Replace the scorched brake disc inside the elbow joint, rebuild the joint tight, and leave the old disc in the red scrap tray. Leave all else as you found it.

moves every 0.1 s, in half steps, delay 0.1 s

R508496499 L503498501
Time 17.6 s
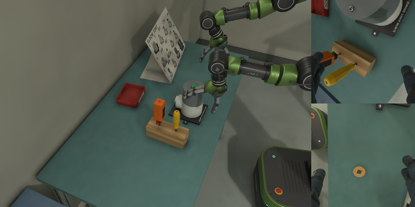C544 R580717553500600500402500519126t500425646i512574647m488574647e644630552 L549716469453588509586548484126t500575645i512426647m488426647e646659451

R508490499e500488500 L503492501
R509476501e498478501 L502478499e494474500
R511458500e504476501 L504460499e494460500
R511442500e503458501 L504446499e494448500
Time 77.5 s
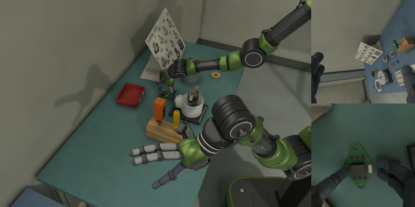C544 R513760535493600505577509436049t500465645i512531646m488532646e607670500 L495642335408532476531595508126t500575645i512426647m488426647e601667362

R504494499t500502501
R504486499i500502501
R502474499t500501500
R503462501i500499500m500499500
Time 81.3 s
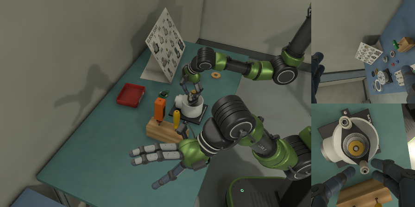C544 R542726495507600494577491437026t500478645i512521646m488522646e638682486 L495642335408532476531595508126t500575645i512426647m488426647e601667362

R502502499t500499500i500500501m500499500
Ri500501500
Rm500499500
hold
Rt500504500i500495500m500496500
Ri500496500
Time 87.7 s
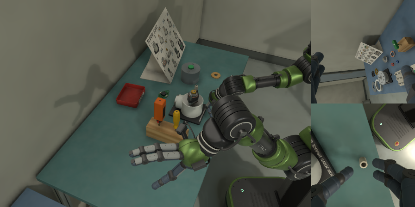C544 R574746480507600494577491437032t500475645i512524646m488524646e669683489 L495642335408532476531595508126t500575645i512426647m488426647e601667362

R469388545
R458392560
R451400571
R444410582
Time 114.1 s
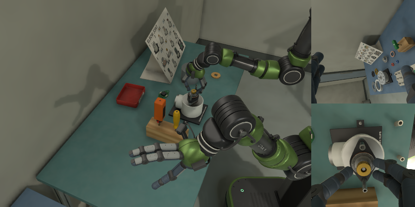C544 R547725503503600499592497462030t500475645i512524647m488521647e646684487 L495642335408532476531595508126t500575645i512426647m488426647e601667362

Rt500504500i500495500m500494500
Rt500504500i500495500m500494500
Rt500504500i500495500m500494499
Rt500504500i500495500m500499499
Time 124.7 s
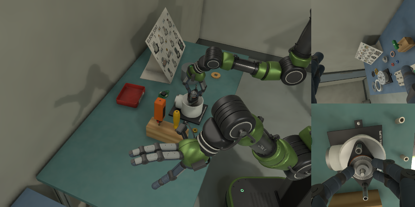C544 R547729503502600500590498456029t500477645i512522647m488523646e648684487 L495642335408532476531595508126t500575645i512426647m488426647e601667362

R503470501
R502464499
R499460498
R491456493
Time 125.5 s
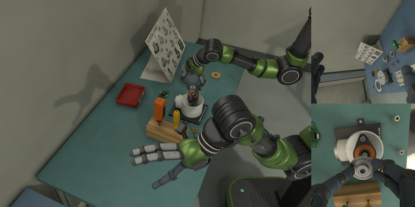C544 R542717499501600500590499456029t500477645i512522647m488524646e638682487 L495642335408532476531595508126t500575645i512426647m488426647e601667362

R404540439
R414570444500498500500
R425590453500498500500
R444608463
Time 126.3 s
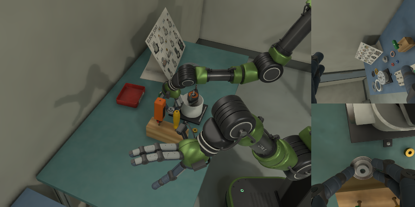C544 R518745485503600500591497458029t500477645i512522647m488524646e617676484 L495642335408532476531595508126t500575645i512426647m488426647e601667362

R499580498
R502556499
R504540501
R503522501
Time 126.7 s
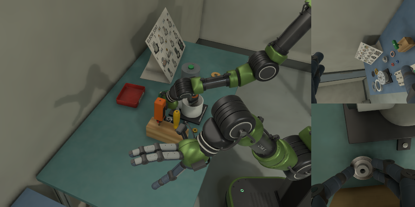C544 R517758484503600500591498458029t500477645i512522647m488524646e613674483 L495642335408532476531595508126t500575645i512426647m488426647e601667362

R503510501
hold
hold
Rt500520492i500483494
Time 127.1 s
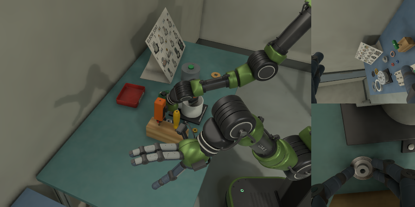C544 R517760484502600500591498458029t500477645i512522647m488524646e613674483 L495642335408532476531595508126t500575645i512426647m488426647e602667362

Rt500513495i500490496m500491497
Rt500499499i500502499m500502500
Rt500489501i500511500m500510501
Rt500486501i500513500m500511501
hold
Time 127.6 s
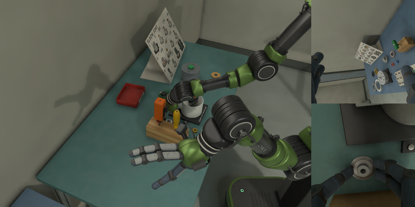C544 R517760484502600500591498458043t500470645i512530646m488531647e613674483 L495642335408532476531595508126t500575645i512426647m488426647e601667362

Ri500505500m500504500
Rt500499500
R503496501
R503490501
R503480501
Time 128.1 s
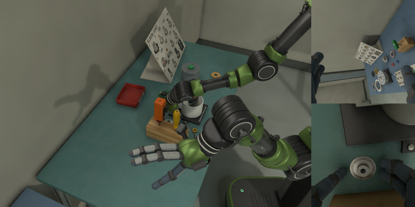C544 R517760484502600500591498458053t500464645i512534646m488534647e613674483 L495642335408532476531595508126t500575645i512426647m488426647e601667362

R503468501
R501454502
R503430503
R508402504
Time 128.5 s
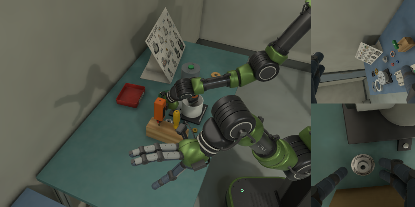C544 R517754484502600500591498458053t500464645i512534646m488534647e616675483 L495642335408532476531595508126t500575645i512426647m488426647e601667362

R516380509
R524370515
R540372524497500499500
R555380533
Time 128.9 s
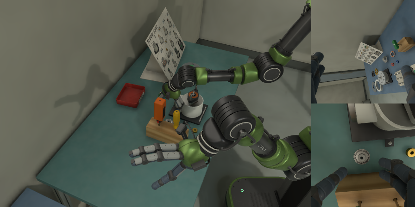C544 R519734486501600500591499458053t500465645i512534646m488534647e622678484 L495642335408532476531595508126t500575645i512426647m488426647e602667362

R572396546
R588414555499498496500
R600442564
R602470565
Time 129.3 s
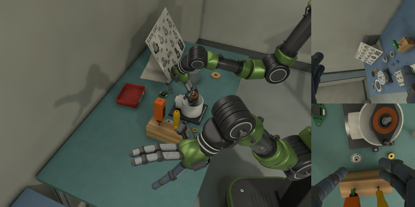C544 R531717493502600499591498459053t500465645i512534646m488534647e633681487 L495642335408532476531595508126t500575645i512426647m488426647e601667362

R591500557
R569518543
R540524524
R519520512
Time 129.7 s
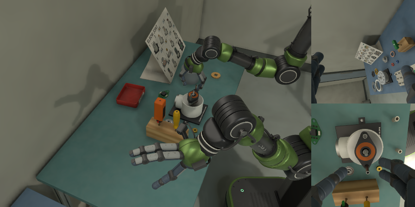C544 R546717502503600499591497459053t500465645i512534646m488534647e644683488 L495642335408532476531595508126t500575645i512426647m488426647e601667362

R506512504
hold
hold
hold
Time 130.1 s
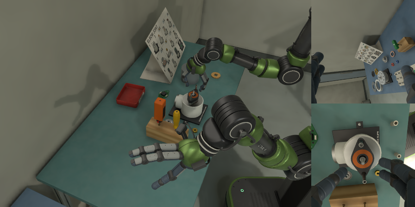C544 R547719503503600499591497459053t500465645i512534646m488534647e645683488 L495642335408532476531595508126t500575645i512426647m488426647e601667362

hold
R502518499500502500500t500495500i500505500m500505500
R502538499
R504558499
R504564501
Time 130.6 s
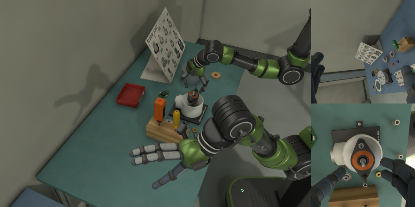C544 R547724503503600499591496458061t500460645i512538646m488539647e646684487 L495642335408532476531595508126t500575645i512426647m488426647e601667362

R504560501
R503548501
R502528499
R502512499
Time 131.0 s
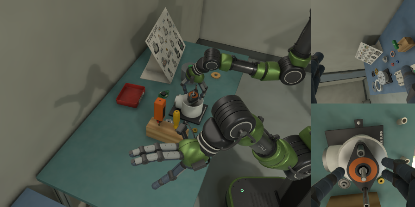C544 R547733503504600499591496458062t500460645i512539646m488539647e647684487 L495642335408532476531595508126t500575645i512426647m488426647e601667362

hold
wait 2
Rt500505500i500495500m500495500
hold
Rt500505500i500495500m500495500
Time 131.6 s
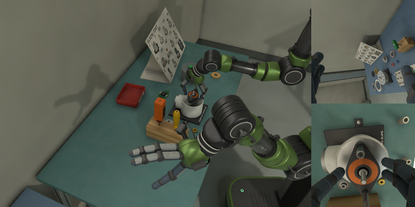C544 R547734503503600499591497458059t500462646i512537646m488537647e647684487 L495642335408532476531595508126t500575645i512426647m488426647e601667362

Rt500505500i500495500m500495500
Rt500500499i500495500m500495500
Rt500499500i500495500m500495500
Rt500508498i500495499m500495499
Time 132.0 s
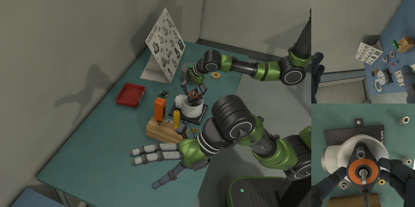C544 R547734503503600499591496458052t500463645i512532647m488532647e647684487 L495642335408532476531595508126t500575645i512426647m488426647e601667362

Rt500525493i500484496m500484496
Rt500539485i500474492m500473491
Rt500540483i500470490m500470490
Rt500540483i500469489m500469489
Rm500468489
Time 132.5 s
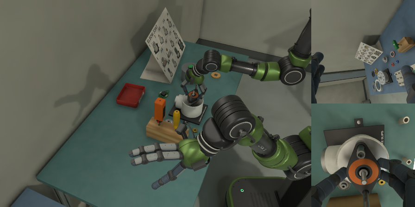C544 R547734503503600499591496458047t500467644i512531646m488531646e647684487 L495642335408532476531595508126t500575645i512426647m488426647e601667362

Rt500539484
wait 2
R503494501
R503490501
R503478501
R502464499
R502448499
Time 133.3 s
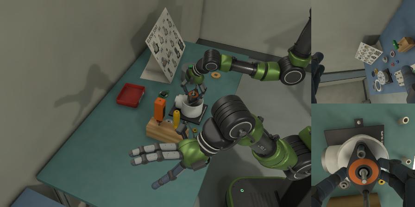C544 R547732503503600499591496458047t500467644i512531646m488531646e647684487 L495642335408532476531595508126t500575645i512426647m488426647e601667362

R502436499
R503430501
R502432506
R500442530500504500500
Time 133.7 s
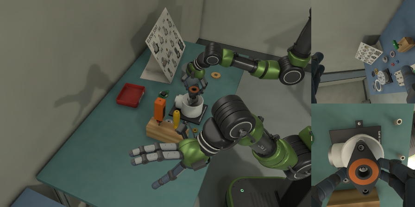C544 R547722503503600499591497458047t500467644i512532646m488531646e645683488 L495642335408532476531595508126t500575645i512426647m488426647e601667362

R497456556500506500500
R494476583500510500500
R493498598499510498500
R494518602499512498500
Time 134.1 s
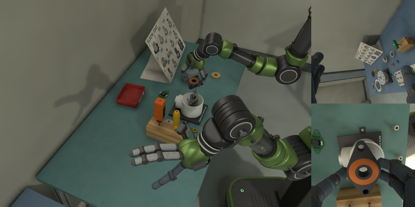C544 R546716513503600498589496455047t500467644i512532646m488531646e641683490 L495642335408532476531595508126t500575645i512426647m488426647e601667362

R494532600500512500500
R495548591500514500500
R496560582501514502500
R498574571503514501500
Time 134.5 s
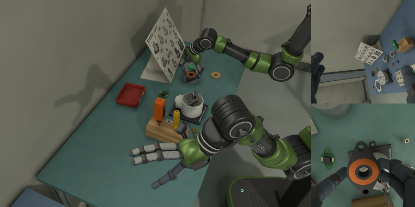C544 R544722530504600497586495448047t500468644i512532646m488531646e637682493 L495642335408532476531595508126t500575645i512426647m488426647e601667362

R498582560503514501500
R499590549502512499500
R499596539500512500500
R501598525500512500500
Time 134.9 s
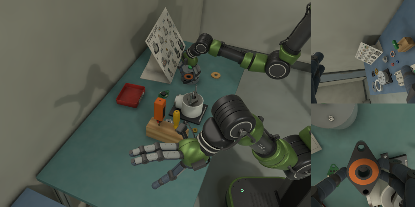C544 R544737540504600497581495442047t500468644i512532646m488531646e635681496 L495642335408532476531595508126t500575645i512426647m488426647e601667362

R500596517503510501500
R501582508503508501500
R503568503503506501500
R502548499501504502500
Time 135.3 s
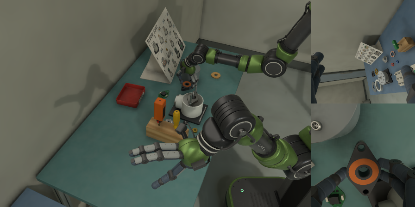C544 R544754543504600497578495437047t500468644i512532646m488531646e632680497 L495642335408532476531595508126t500575645i512426647m488426647e601667362

R502534499
R502518499
hold
hold
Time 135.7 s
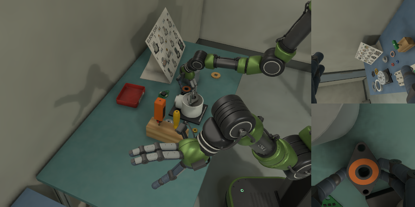C544 R544760543504600498577496436047t500468644i512532646m488531646e631680498 L495642335408532476531595508126t500575645i512426647m488426647e601667362

hold
hold
hold
R501496497
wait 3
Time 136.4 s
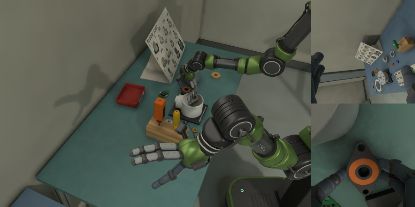C544 R543760543503600498577496436047t500467644i512532646m488531646e631680498 L495642335408532476531595508126t500575645i512426647m488426647e601667362

R502498499t500530490i500475492m500475492
Rt500510498i500491498m500491498
Rt500499500i500501500m500501500
Rt500498500i500502500m500502500
Rt500497500i500503500m500503500
Rt500497500i500504500m500504500
Rt500495500i500505500m500505500
Rt500497501i500503500
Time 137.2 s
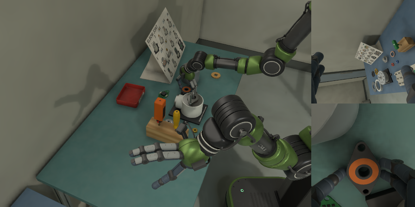C544 R543760543503600498577496436056t500463644i512536646m488536647e631680498 L495642335408532476531595508126t500575645i512426647m488426647e601667362

Rm500502500
hold
R502496499
R502486499
R502474499
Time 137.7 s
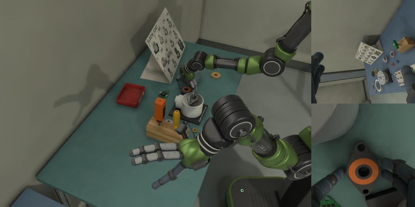C544 R543760543503600498577496436061t500460645i512538646m488538647e631680498 L495642335408532476531595508126t500575645i512426647m488426647e601667362

R502458499
R502446499
R501424497500496500500
R502406495500494500500
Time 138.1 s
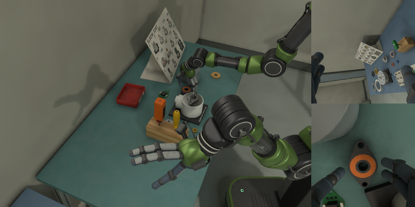C544 R543753543503600498577496436061t500461645i512538646m488538647e633681497 L495642335408532476531595508126t500575645i512426647m488426647e601667362

R503392486500490500500
R504386477500488500500
R505384462501486502500
R506388447501484502500
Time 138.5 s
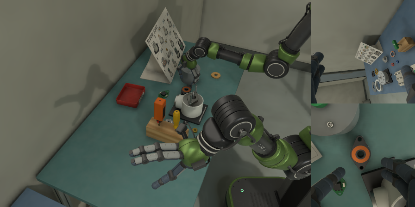C544 R544735540503600498580497441061t500461645i512538646m488538647e636682495 L495642335408532476531595508126t500575645i512426647m488426647e601667362

R508402429500484500500
R510416416500484500500
R511436400500484500500
R513454389498484501500
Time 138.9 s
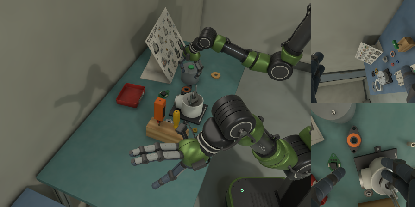C544 R545718528502600499586498449061t500461645i512538646m488538647e639682492 L495642335408532476531595508126t500575645i512426647m488426647e601667362

R512478387498486501500
R513496393498488501500
R511514413500490500500
R509522435
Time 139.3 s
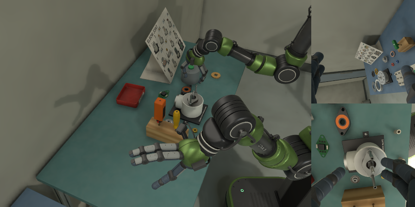C544 R547714509502600500590498456061t500461645i512538646m488538647e644683488 L495642335408532476531595508126t500575645i512426647m488426647e601667362

R504524464498496501500
R503520484
hold
R502506499
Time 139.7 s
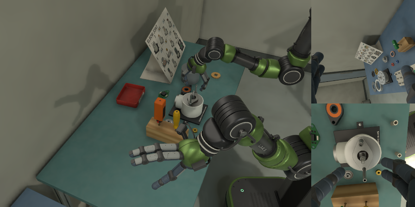C544 R547718503501600499591498458061t500461645i512538646m488538647e646684487 L495642335408532476531595508126t500575645i512426647m488426647e601667362

R503502501500500500500
hold
hold
hold
hold
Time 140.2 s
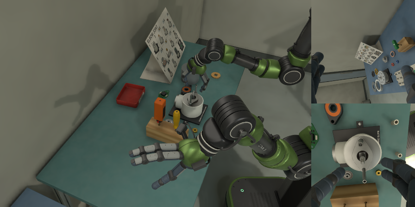C544 R547719503502600499591498458061t500461645i512538646m488538647e646684487 L495642335408532476531595508126t500575645i512426647m488426647e601667362

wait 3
R503516501
R503534501
R503554501
R501560502
R501558502
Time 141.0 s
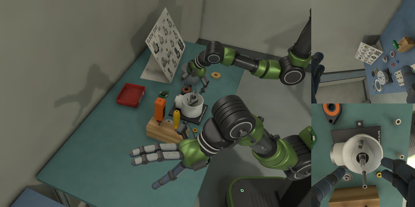C544 R547725503502600499591498458061t500461645i512538646m488538647e647684487 L495642335408532476531595508126t500575645i512426647m488426647e601667362

R501552502
R503544501
R503538501
R502524499
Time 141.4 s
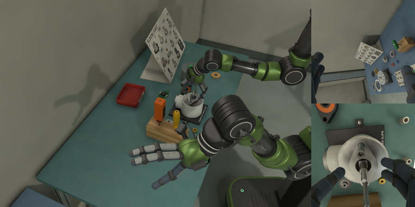C544 R547734503502600499591498458061t500461645i512538646m488538647e648684487 L495642335408532476531595508126t500575645i512426647m488426647e601667362

hold
R502502499500498500500
hold
hold
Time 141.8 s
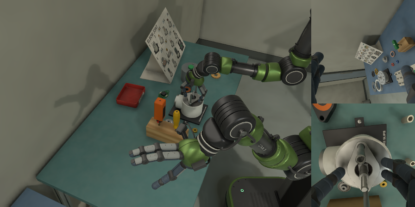C544 R547737503502600499591498459061t500461645i512538646m488538647e648684487 L495642335408532476531595508126t500575645i512426647m488426647e601667362

hold
Rt500505500i500495500m500495500
hold
Rt500505500m500495500
Rt500505500i500495500m500495500
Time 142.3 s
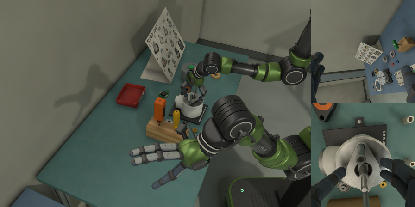C544 R547737503502600499591498459053t500464645i512534646m488535647e648684487 L495642335408532476531595508126t500575645i512426647m488426647e601667362

Rt500499500i500495500m500495500
Rt500504500i500497500m500497500
Rt500514497i500490498m500490498
Rt500525493i500484496m500483496
Rt500527491i500481495m500480495
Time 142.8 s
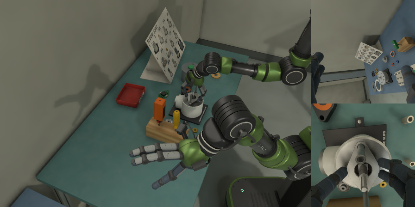C544 R547737503502600499591498459049t500467645i512532646m488532647e648684487 L495642335408532476531595508126t500575645i512426647m488426647e601667362

Rt500527491i500479494m500479494
Rt500526492m500478494
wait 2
R503484501
R503470501
